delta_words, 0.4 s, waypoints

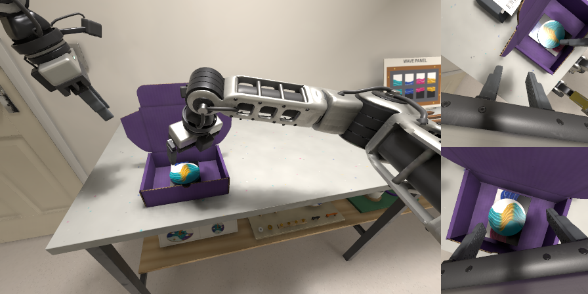R -80 273 365, -27 88 39, 77 -5 64, 101. L -267 154 362, 20 94 28, 58 12 -81, 40. Base. Head -11 36. Camera 387, 0 58 81, 100 0 0

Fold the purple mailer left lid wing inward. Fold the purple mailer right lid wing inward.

R right 55 up 71 away 18 ccw 23 tipright 10 L right 8 down 1 away 37 tipnear 2 cw 19 tipleft 11 B500500500 E500500
